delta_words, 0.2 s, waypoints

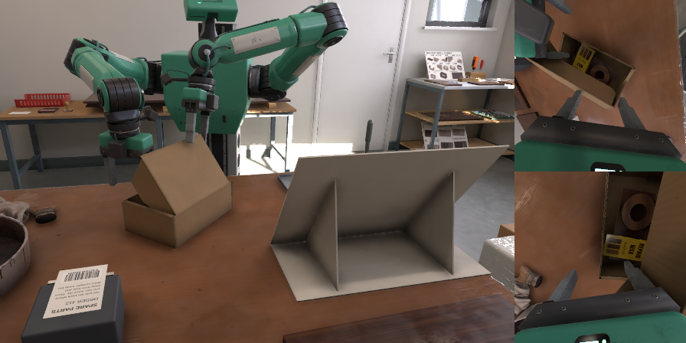R -291 352 808, 1 100 3, 97 0 -26, 90. L -150 272 915, -8 96 -28, 24 29 93, 71. Base. Camera 1246, 1 37 93, 100 -2 0

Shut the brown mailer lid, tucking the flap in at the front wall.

R right 40 down 30 near 5 tipaway 2 open 1 L left 1 down 1 tipaway 0 close 1 B500500500
